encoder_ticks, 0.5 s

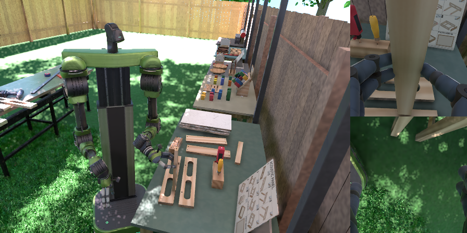R joints -15 -5 106 21 -115 33, 424 -93 790, 33 9 -94, 92 -27 29, 126, tips 0 -75 146, 12 74 147, -12 74 147. L joints -25 -18 128 -57 -60 156, 463 277 1011, 39 86 -32, 91 -42 -4, 31, tips 0 23 144, 12 -26 145, -12 -25 145. Torso joints 632. Base. Camera 1468 -78 1867, -84 29 -46, 30 95 6
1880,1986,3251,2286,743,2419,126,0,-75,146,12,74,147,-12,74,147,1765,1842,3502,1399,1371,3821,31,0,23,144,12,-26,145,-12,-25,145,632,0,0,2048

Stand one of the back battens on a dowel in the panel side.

1880,1987,3249,2286,743,2419,126,0,-75,146,12,74,147,-12,74,147,1766,1833,3456,1371,1400,3875,16,0,-16,122,12,3,133,-12,12,128,632,0,0,2048
